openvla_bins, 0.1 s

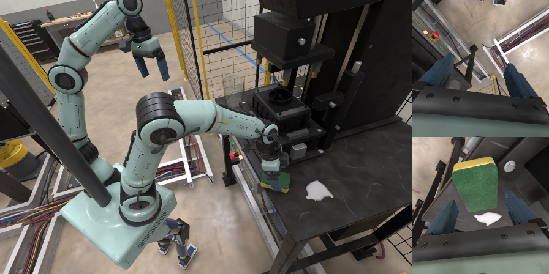R 260 139 668, 43 70 57, 36 -71 60, 88. L -188 -229 691, 14 71 69, -85 -27 45, 94. Camera 628, -14 -71 -69

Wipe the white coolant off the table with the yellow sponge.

129 131 130 128 128 128 239 128 128 128 128 128 128 255
